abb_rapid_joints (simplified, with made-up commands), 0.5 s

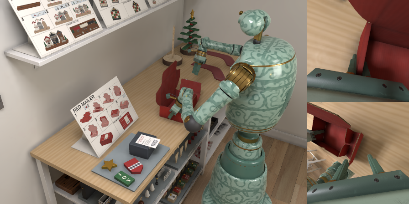R joints 44 49 -37 101 112 -104 30, 476 -247 166, 7 42 -90, 62 -73 -29, 58. L joints 36 27 -62 104 46 -99 96, 464 123 25, 45 2 -89, 7 -100 1, 9. Torso joints 357. Base. Camera -249 1543 1143, 43 -73 -54, -86 -51 1
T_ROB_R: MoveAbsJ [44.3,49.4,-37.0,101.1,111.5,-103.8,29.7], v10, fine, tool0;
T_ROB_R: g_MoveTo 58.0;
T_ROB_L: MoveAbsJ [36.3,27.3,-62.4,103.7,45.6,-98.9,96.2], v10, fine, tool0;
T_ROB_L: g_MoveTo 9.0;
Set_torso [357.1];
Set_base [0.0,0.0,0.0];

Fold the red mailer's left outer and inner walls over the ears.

T_ROB_R: MoveAbsJ [39.0,48.4,-33.6,90.7,116.4,-95.7,29.9], v100, fine, tool0;
T_ROB_R: g_MoveTo 61.0;
T_ROB_L: MoveAbsJ [35.8,27.4,-63.0,103.2,42.8,-96.9,96.4], v10, fine, tool0;
T_ROB_L: g_MoveTo 6.8;
